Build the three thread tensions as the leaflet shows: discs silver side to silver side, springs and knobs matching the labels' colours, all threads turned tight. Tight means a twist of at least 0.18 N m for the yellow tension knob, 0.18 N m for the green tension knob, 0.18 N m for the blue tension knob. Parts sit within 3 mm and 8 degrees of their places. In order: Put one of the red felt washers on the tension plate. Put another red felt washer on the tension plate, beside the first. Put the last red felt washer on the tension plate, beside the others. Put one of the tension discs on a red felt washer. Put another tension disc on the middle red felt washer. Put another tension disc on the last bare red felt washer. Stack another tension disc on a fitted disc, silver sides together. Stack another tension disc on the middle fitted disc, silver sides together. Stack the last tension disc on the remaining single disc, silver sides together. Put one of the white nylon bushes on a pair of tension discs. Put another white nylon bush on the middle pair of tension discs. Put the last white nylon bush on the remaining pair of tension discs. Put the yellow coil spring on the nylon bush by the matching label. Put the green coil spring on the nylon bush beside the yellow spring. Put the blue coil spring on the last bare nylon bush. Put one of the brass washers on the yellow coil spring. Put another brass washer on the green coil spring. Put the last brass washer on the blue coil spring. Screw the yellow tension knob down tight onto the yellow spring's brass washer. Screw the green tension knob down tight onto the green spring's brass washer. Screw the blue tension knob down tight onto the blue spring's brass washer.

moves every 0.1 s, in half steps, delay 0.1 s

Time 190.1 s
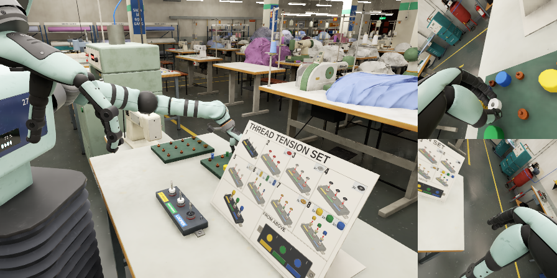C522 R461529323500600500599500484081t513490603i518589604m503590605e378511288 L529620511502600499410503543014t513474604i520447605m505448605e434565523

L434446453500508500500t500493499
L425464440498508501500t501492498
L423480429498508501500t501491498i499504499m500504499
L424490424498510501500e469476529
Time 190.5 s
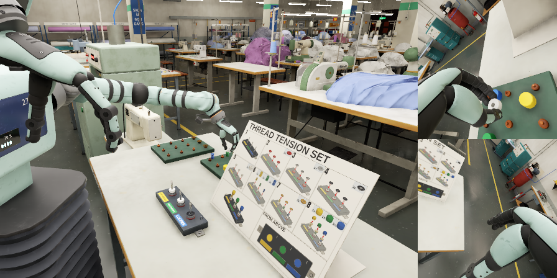C522 R460529323500600500599500484081t513490603i518589604m503590605e378511288 L515610500503600500412503547014t513475605i520448605m505448605e424560534

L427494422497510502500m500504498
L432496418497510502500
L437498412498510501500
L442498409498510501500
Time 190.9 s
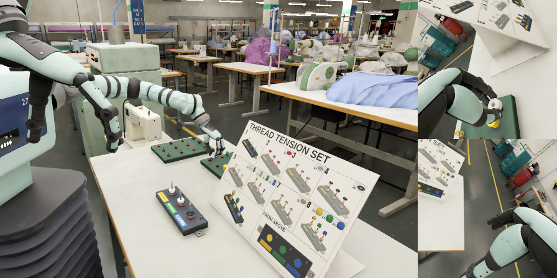C522 R461529323500600500599500484081t513490603i518589604m503590605e378511288 L500609482503600499415503553014t513475605i520447606m505448605e420557537

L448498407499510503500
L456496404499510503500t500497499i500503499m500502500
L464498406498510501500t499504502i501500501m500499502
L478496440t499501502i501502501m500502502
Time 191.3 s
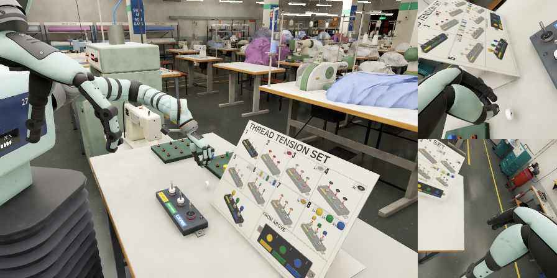C522 R461529323500600500599500484081t513490603i518589604m503590605e378511288 L490609461502600499419502559001t513466603i519452604m505452604e425562532

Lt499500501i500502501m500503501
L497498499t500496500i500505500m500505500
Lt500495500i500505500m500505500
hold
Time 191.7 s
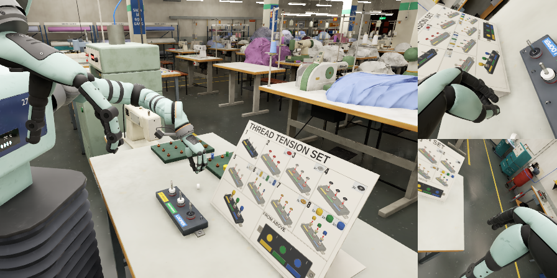C522 R460529323500600500599500484081t513490603i518589604m503590605e378511288 L488610456502600498420502560000t513467604i520455606m505455606e426563531

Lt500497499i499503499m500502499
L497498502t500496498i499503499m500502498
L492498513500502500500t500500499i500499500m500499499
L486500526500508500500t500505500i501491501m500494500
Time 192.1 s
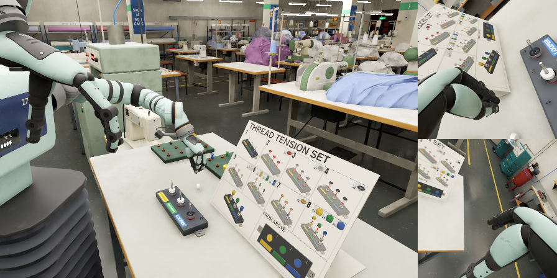C522 R461529323500600500599500484081t513490603i518589604m503590605e378511288 L488610457502600498420502560000t513465604i520457606m505457605e425562532

L482506537500520500500t500508500m500491500
L480512538500532500500i500493500
L482518537500536500500
L484526533500534500500
